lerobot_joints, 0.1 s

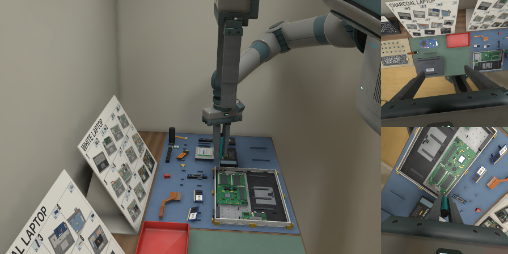R joints 50 69 -78 120 65 -75 117, 435 -394 94, -1 0 -100, 90 43 -1, 19. L joints 117 43 -91 117 -64 96 -105, 485 193 513, 0 0 -100, 0 -100 0, 128. Torso joints 874. Base. Camera 550 908 736, -1 -92 -39, -100 -1 3
{"right_j1.pos": 49.6, "right_j2.pos": 69.3, "right_j3.pos": -77.6, "right_j4.pos": 119.6, "right_j5.pos": 64.8, "right_j6.pos": -75.1, "right_j7.pos": 116.9, "right_grip.pos": 15, "left_j1.pos": 117.4, "left_j2.pos": 43.1, "left_j3.pos": -91.2, "left_j4.pos": 116.9, "left_j5.pos": -64.1, "left_j6.pos": 96.3, "left_j7.pos": -104.8, "left_grip.pos": 100, "t1.pos": 874.1, "forward.pos": 0.0, "left.pos": 0.0, "turn_left.pos": 0.0}

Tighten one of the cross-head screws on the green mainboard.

{"right_j1.pos": 48.8, "right_j2.pos": 69.7, "right_j3.pos": -76.6, "right_j4.pos": 120.0, "right_j5.pos": 64.8, "right_j6.pos": -74.8, "right_j7.pos": 124.7, "right_grip.pos": 0, "left_j1.pos": 117.5, "left_j2.pos": 43.0, "left_j3.pos": -91.2, "left_j4.pos": 116.9, "left_j5.pos": -64.1, "left_j6.pos": 96.3, "left_j7.pos": -104.8, "left_grip.pos": 100, "t1.pos": 873.9, "forward.pos": 0.0, "left.pos": 0.2, "turn_left.pos": 0.0}
